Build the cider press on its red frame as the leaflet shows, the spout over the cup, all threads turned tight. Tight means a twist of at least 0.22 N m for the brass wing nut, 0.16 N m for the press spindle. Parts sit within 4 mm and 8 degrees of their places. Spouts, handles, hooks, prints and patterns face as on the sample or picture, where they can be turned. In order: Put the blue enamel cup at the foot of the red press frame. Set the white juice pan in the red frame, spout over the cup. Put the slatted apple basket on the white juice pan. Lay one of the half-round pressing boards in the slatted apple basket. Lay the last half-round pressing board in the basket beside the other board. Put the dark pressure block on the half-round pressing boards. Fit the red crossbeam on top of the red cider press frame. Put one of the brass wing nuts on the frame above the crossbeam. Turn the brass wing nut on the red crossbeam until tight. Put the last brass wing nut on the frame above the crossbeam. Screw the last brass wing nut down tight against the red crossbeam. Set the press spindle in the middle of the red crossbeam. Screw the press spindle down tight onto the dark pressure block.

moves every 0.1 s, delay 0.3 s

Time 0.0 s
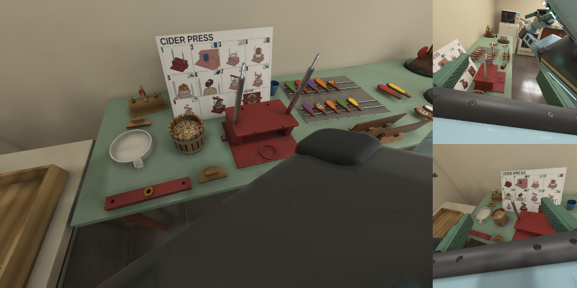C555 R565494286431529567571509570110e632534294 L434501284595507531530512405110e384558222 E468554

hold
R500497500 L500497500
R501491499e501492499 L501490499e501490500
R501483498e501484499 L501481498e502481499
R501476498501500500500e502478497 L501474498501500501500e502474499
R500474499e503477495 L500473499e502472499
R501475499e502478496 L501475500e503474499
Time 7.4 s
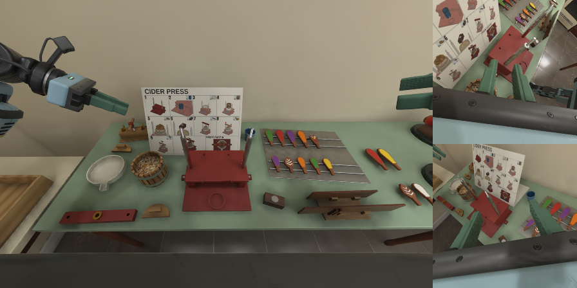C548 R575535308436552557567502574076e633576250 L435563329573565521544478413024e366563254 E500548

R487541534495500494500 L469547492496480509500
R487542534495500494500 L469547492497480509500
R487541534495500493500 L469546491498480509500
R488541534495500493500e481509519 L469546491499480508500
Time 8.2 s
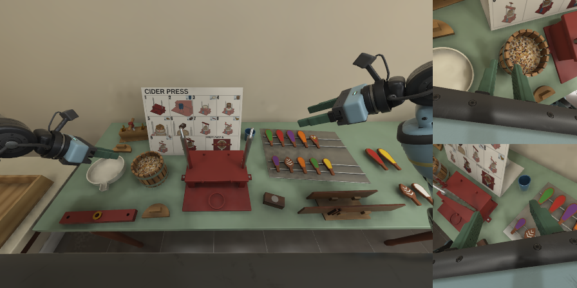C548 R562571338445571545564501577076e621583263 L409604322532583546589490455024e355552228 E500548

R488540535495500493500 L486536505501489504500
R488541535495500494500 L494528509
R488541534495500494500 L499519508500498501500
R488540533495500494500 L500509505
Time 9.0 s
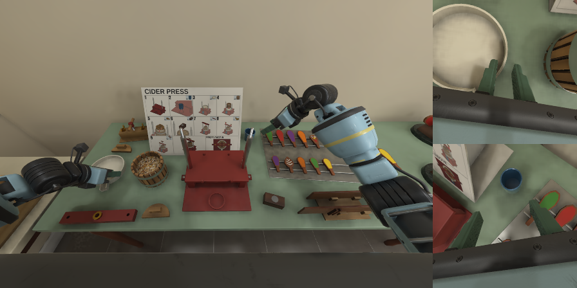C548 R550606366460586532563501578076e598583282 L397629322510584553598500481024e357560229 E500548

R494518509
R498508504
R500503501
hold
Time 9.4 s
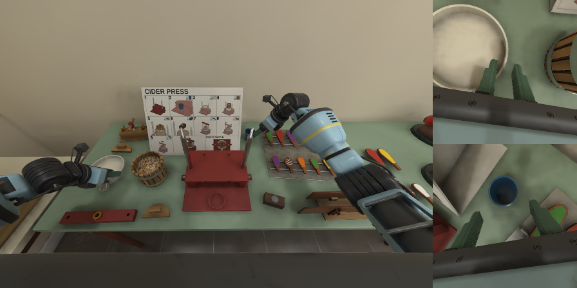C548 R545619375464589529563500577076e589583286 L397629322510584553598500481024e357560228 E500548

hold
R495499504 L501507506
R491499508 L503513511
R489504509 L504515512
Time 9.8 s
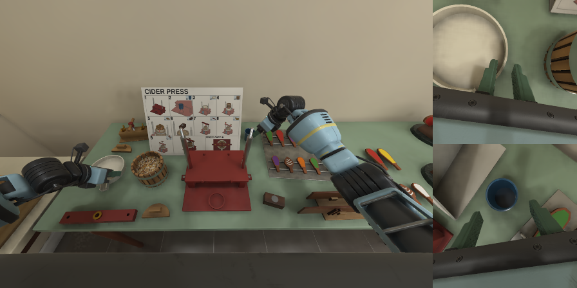C548 R544621375464588530564500577076e589583286 L397629322510584553598500481024e357560229 E500548

R491510507 L502512510500500500475
R492516506 L501507506
R493518506
R494516506
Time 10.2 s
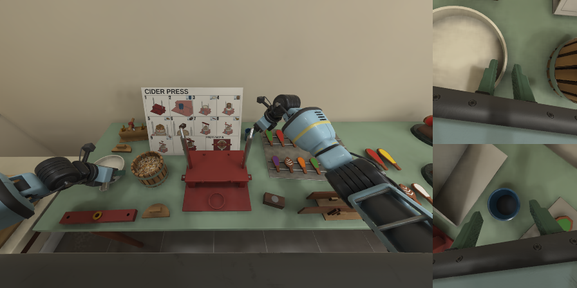C548 R540623378464588530564500577076e584581288 L399634327510584553598500481018e359567232 E500548

R495512504
R497507502
hold
hold
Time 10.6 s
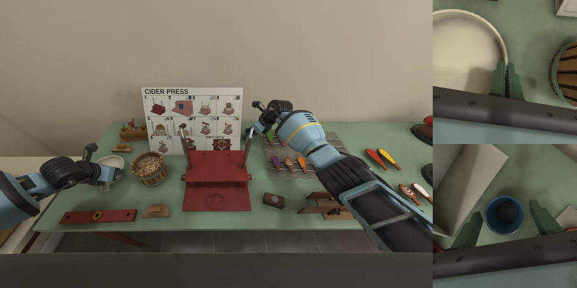C548 R538629381464588530564500577076e579581290 L399635327510584553598500481003e359568232 E500548

R501499500500500500460
R501500500500500500460
R500500500500500501460
R500500500500500501460
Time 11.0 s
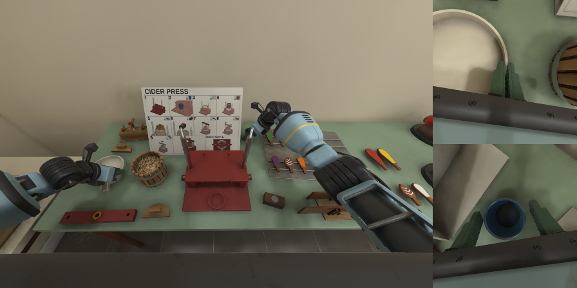C548 R537630381464588530564500577068e579581290 L399635327510584553598500481003e359568232 E500548

R500500500500500500490
R500500500500500500490
R500500500500500500490
hold
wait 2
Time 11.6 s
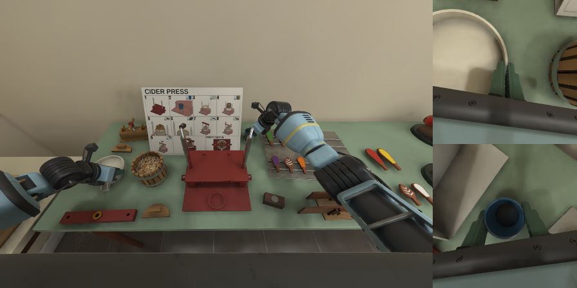C548 R537630381464588530564500577052e579581290 L399635327510584553598500481003e359568232 E500548

hold
R500489500
R501477498e505498500
R503465493e513500497
R505459485500501500500
R510457475500502500500
R513458467499503500500
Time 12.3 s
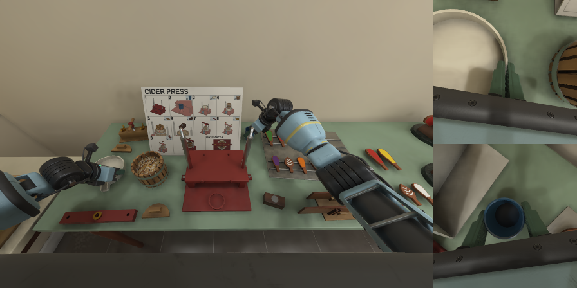C548 R538623380464588530564500577052e582581289 L399635327510584553598500481003e359568232 E500548

R514461463499503500500
R513460463499503500500
R513460463499503500500
R514460463499503500500e521496490
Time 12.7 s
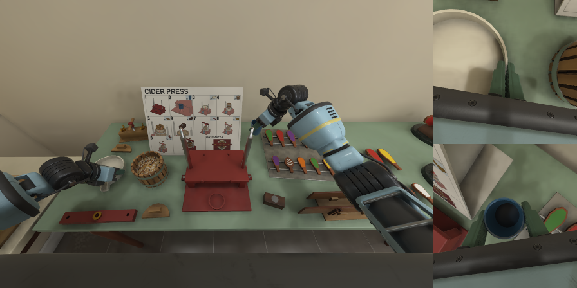C548 R543605369465588532567500575052e595582284 L399634327510584553598500481003e359568232 E500548

R514461464499503500500e520493490
R514460464499503500500e528482490
R514459464500503500500e536469489
R514460463499503500500e538464487
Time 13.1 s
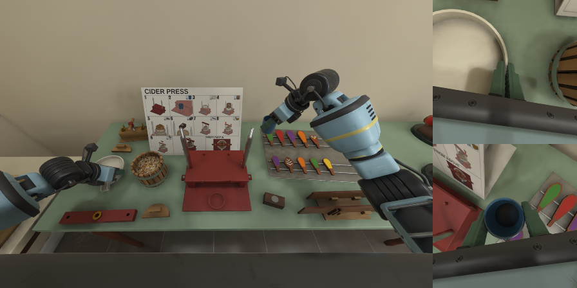C548 R549588353467588533570500571052e605580279 L399635327510584553598500481003e359568232 E500548

R514460463499503501500e534463486
R514460463499503501500e529465484
R513460462499503500500e526465483
R511461461500504500500e524464481
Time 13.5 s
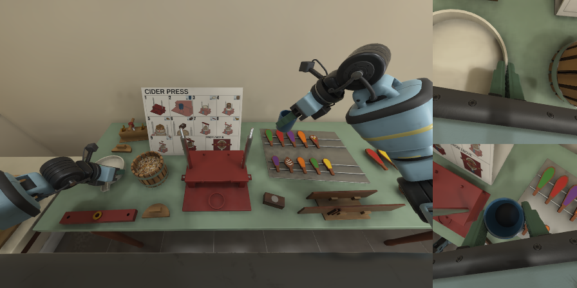C548 R555572337469589534574499568052e620566274 L399635327510584553598500481003e359568232 E500548

R507468460499504501500e520470482
R501474461499504501500e513478487
R492488466499504500500e505489495
R483500472500504500500e503490497
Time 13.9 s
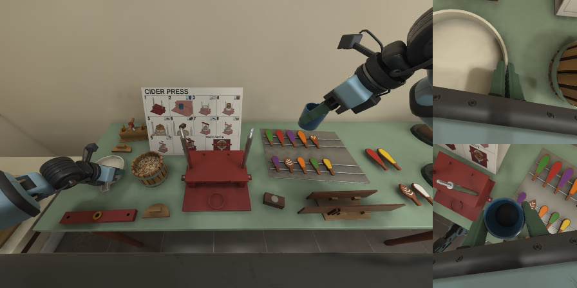C548 R561556321471589536577499564052e630552266 L399635327510584553598500481003e359568232 E500548

R475515478500505500500e500493501
R469527483500505500500e493502510
R464535489500504501500
R463540493499503501500
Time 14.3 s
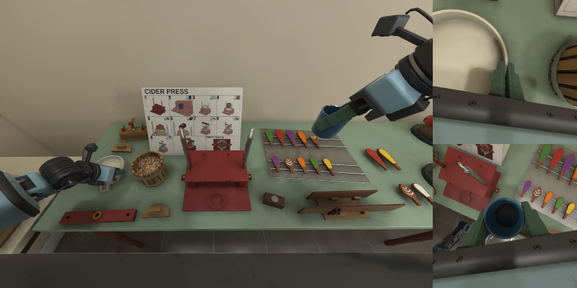C548 R557553307474589538581499558052e632547265 L399635327510584553598500481003e359568232 E500548

R463541495499503500500
R463542496500503500500
R464542496501503500500
R464542496501503500500
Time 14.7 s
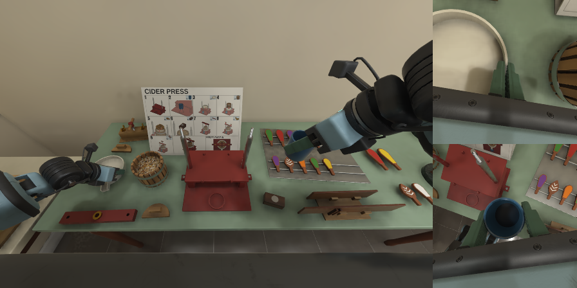C548 R542568302475589539585500553052e624554274 L399634327510584553598500481003e359568232 E500548

R464541496500503500500
R464542496500503500500
R464542495500503499500e465525512
R464542495500503500500e465525509
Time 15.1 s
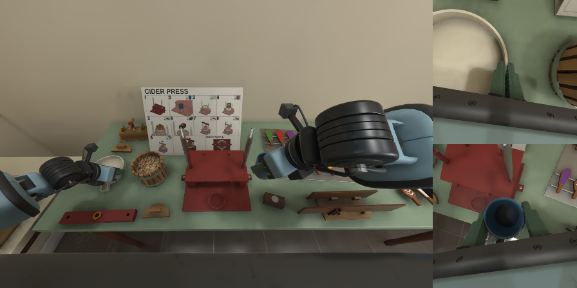C548 R526586300477589540587500550052e610566282 L399634327510584553598500481003e359568232 E500548

R465541496501503500500e465526505 L500500500500500500500
R466542496501503500500e466527502
R472540496501503500500e474523498
R480538497500502500500
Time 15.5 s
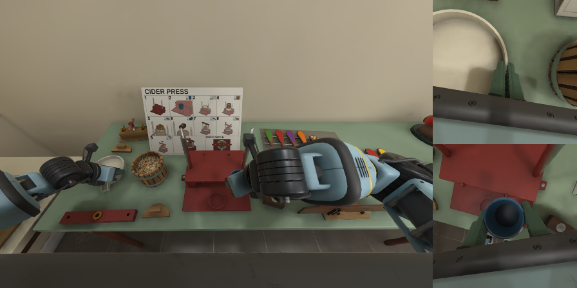C548 R510604298479589541589500545052e595578286 L399635327510584553598500481003e359568232 E500548

R490529499
R497521499
R500511500
hold
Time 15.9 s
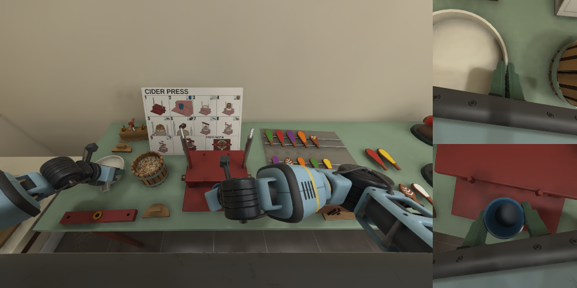C548 R499621297481588543591499542052e586587285 L399635328510584553598500481003e360568233 E500548

hold
hold
R498499502
R496500504
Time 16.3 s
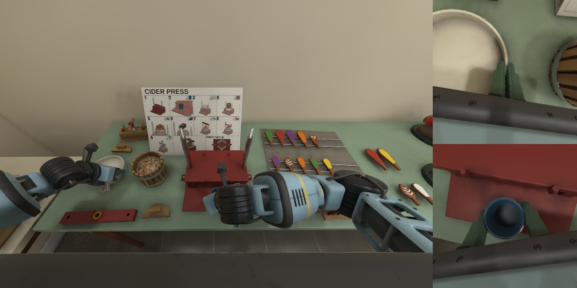C548 R499625297481588543591500542052e586588284 L399635327510584553598500481003e359568233 E500548

R497504503
R499508501
R500509500
R500507500
hold
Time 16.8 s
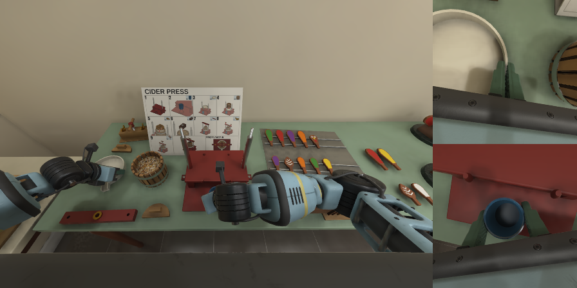C548 R498626298481588543591500542052e585588284 L399635327510584553598500481003e359568233 E500548

hold
R500500500
hold
hold
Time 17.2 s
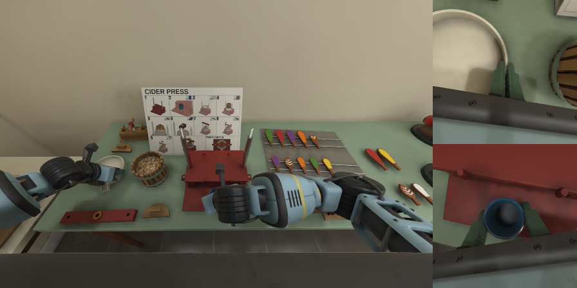C548 R498628298480588543591500542052e586589283 L399635327510584553598500481003e359568233 E500548

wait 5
R500500500500500500513 L500489500
R500498500 L502478500
R500489500 L506465502
R501479500 L514458503500502501500
R504469499500498500500 L522455504500503501500
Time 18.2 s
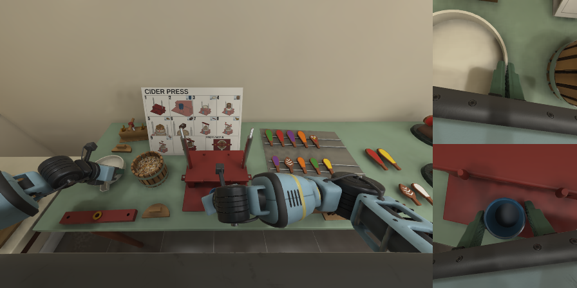C548 R498628298481588543591500542065e586589283 L399630327510584553598500482003e359566232 E500548

R509465499499496500500 L530456505500504500500
R520469499498492499500 L534457506500504500500
R532475499497487497492 L535457507500504501500
R542480498497482497500 L535458506500504501500
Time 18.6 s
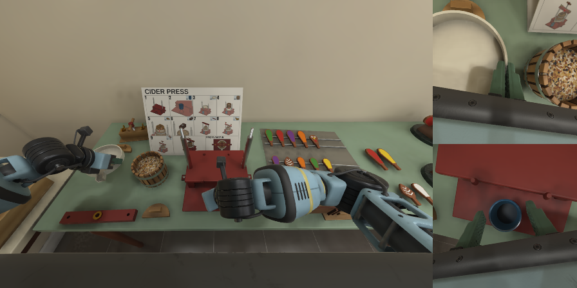C548 R500616298479588542590500545065e587584286 L408612329512584552598500478003e359565236 E500548

R548485497497480497500 L535457506500504500500
R551492497497478497500e563473469 L535458506500504500500
R552499497497477498500 L534458506500504501500
R552508497497477499500 L534458506500504501500e521492539
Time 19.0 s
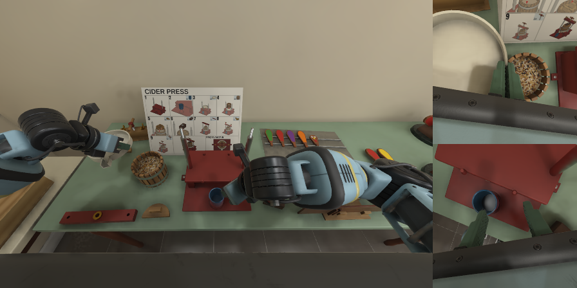C548 R516607297474591533576498565057e607574281 L423594332515585551596500473003e365568249 E500548

R551515496498478499500 L535458506501504500500
R547519496498480500500 L537460504501504500500
R540521497499482500500 L539462501500504501500
R528524499499485500500 L542466499500505501500
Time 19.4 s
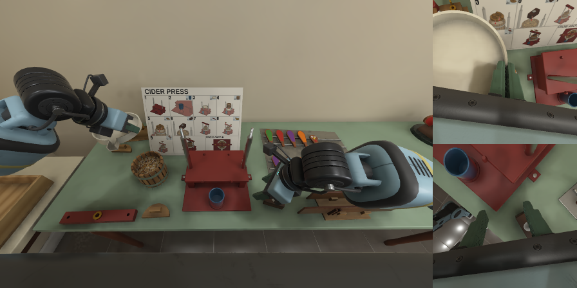C548 R538610296468593520550499586057e630565262 L438576335518585550595500467003e374566266 E500548

R516526500500490500500 L545470496500505500500e527475530
R505524501500495500500 L547475492501504500500e523468524
R498518501 L548478488501504500500e525469522
R497510501500499499500 L550484485500505500500e527473520
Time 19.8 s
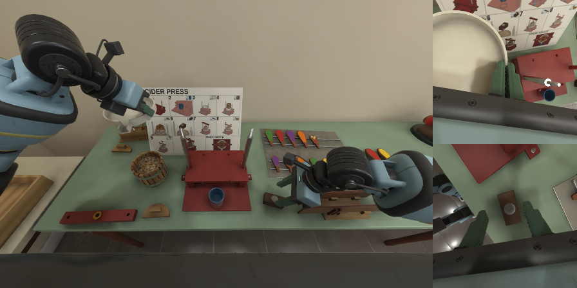C548 R551620295464593511531500595057e638562250 L456561334521585549592500461003e387558281 E500548

L550490483500504500500e531476519
L550494481501504500500e533482517
R500500500 L550498479501504500500e536488516
L550501478500504500500e534483513
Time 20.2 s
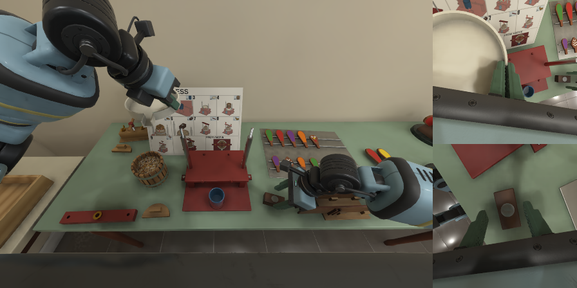C548 R550625296464593511529500596057e637565251 L477554329524585548590500456003e399546290 E500548

L549507478500504500500e535484511
L544515481501504500500
L538524483501503500500
L528535487500502500500
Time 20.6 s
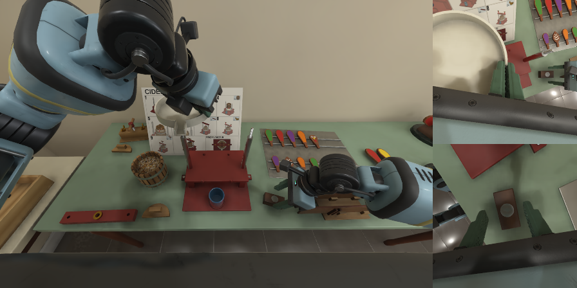C548 R550625296464593511529500596057e637565251 L499555320527584547587500451003e414540296 E500548

L520544491500502500500
L510550496
L504552498
L500553500
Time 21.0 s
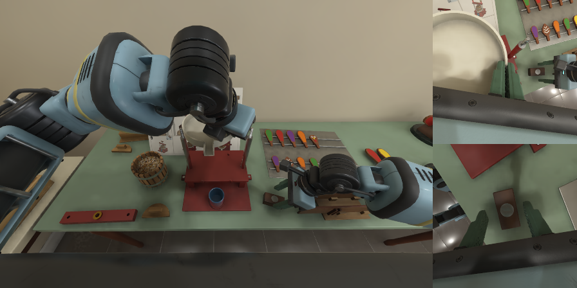C548 R550625296464593511529500596057e637565251 L512570314528584546585500448003e424546298 E500548

L500552500
L500548500
L500541500e496520495
L499530500
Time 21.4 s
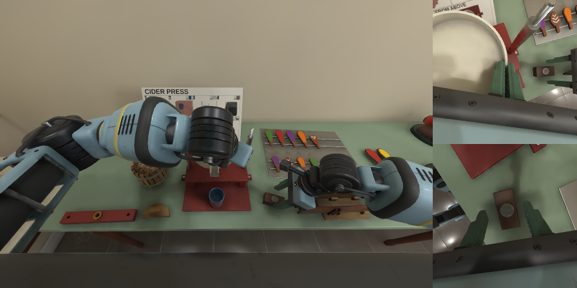C548 R550625296464593511529500596057e637565251 L513593314529584546585500447003e423560297 E500548

L499520500
L499510500
L500503499
hold
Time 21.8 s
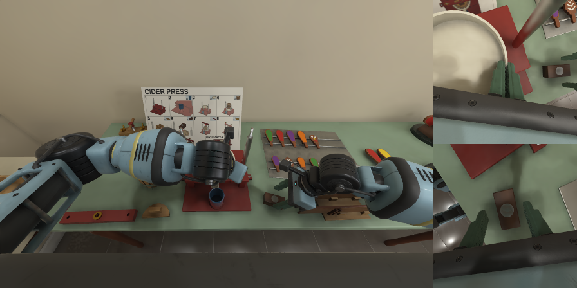C548 R550625296464593511529500596057e637565251 L513607314529584546585500447003e422567295 E500548

hold
R498507501 L503504502501500502500
R495514502 L506509504502500503500
R493518503500499501500 L505512503502500503500
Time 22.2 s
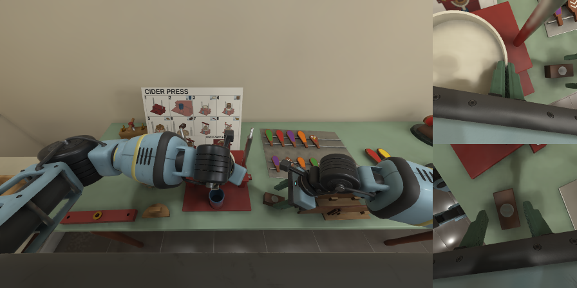C548 R550625296464593511529500596057e637565251 L513608313529584546585500447003e422568294 E500548

R493519503 L502511502
R494517502 L500510500
R495512501 L500508500
R497506501 L500504500
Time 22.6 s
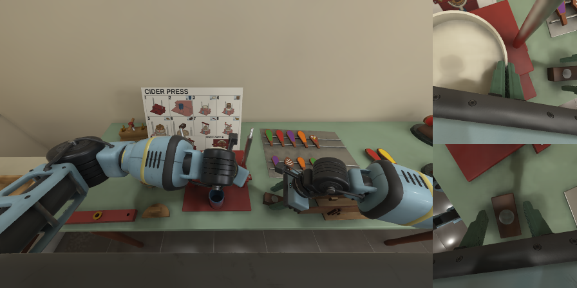C548 R548632297463593510528500596057e635569253 L515613315526584547585503447003e425570294 E500548

hold
hold
R501500500500500500460
R501500500500500500460
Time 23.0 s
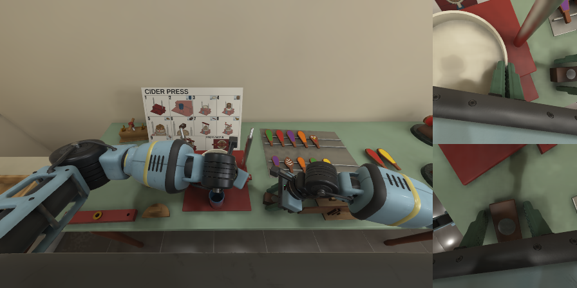C548 R546635298463592510528500596057e633571254 L515615315526584547585503447003e425571294 E500548

R500500500500500500460
R500500500500500500460
R500500500500500500490
R500500500500500500490
R500500500500500500490
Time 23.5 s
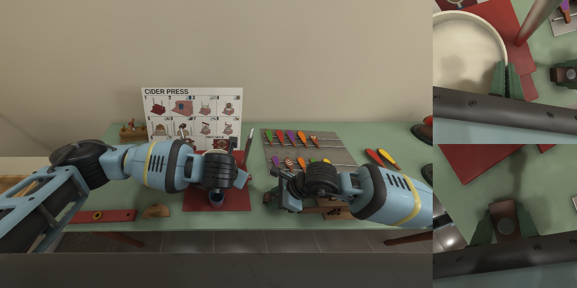C548 R546635298463592510528500596035e633571254 L515615315526584547585503447003e425571294 E500548

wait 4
L500501500500500500515
hold
hold
hold
L499493500
L499483500
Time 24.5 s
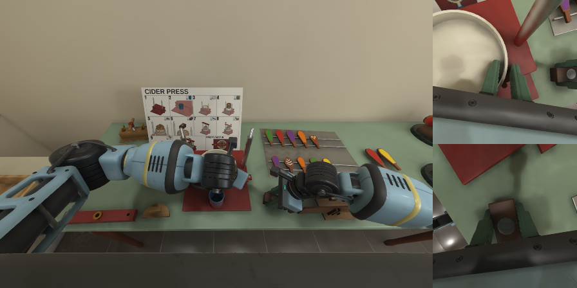C548 R546635298463592510528500596035e633571254 L515615315526584547585503447018e425571294 E500548

L495475498500499500512
L489474493
L479479488499498501500e484486501
L468489482497497501500
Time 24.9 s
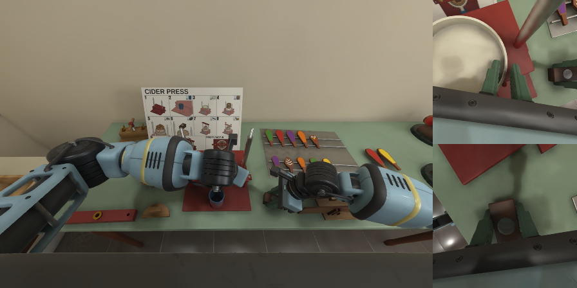C548 R546635298463592510528500596035e633571254 L514609314526584547585503448024e424568295 E500548

L459495479497497501500
L453498476497496501500
L449498478496495501500
L447499484496495501500e451493479
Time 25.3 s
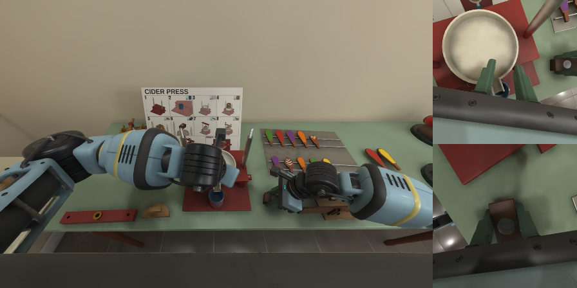C548 R546635298463592510528500596035e633571254 L502603307523586546587503451030e413565293 E500548

L446500494496495501500
L445500503496495501500
L446500512496495501500
L449500520496495501500
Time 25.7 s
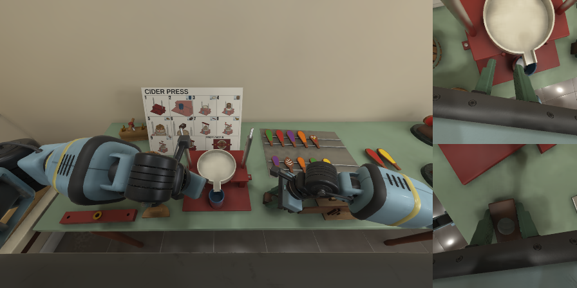C548 R546635298463592510528500596035e633571254 L479602300519588543590501457030e393563284 E500548

L453501524496496501500
L456502525497496501500e475488472
L464505523498496501500e483491480
Re500497502 L475512520499497501500
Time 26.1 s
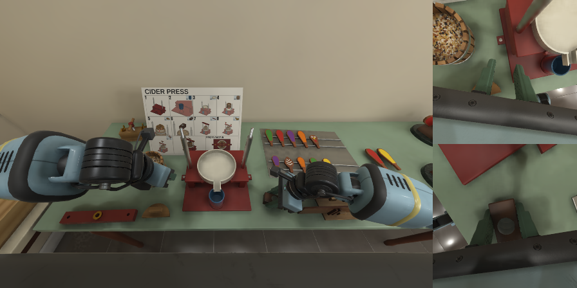C548 R546635298463592510528500596035e634571254 L457602307516591539593500463030e374559268 E500548

L487517517
L495518512
L500514507
L501506503500500500500
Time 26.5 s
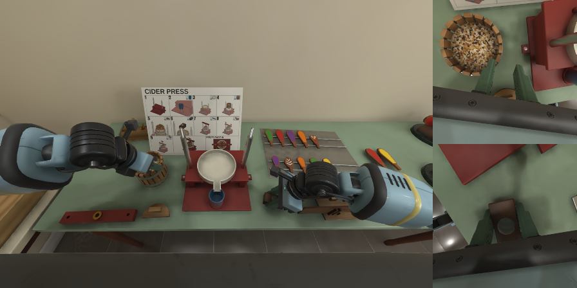C548 R546635298463592510528500596035e634570254 L445606316513592538594500467030e369557262 E500548

hold
hold
L501509503
L502518507
